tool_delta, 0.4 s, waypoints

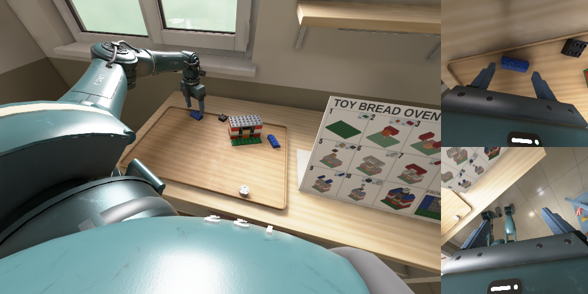R 438 167 33, 0 100 0, 77 0 -64, 110. L -118 440 646, 0 100 0, 76 0 -65, 77. Base. Head 40 48. Camera 496, 0 74 67, 100 0 0

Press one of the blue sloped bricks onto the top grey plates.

L502500531 B500500500
